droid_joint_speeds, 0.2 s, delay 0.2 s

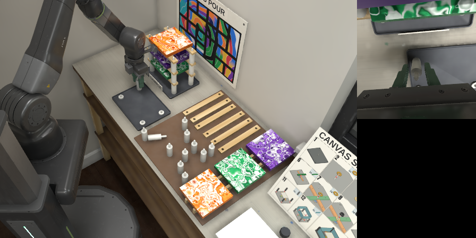R joints 30 55 93 0 31 24, 436 -291 848, 0 0 -100, -81 -59 0, 35. Torso joints 538. Base. Camera -626 -461 1919, 63 0 -78, 0 -100 0

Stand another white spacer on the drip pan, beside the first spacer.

[0.04, -0.41, 0.02, 0.00, 0.39, -0.04, 0.68, -0.001, 0.000, 0.000, 0.00]
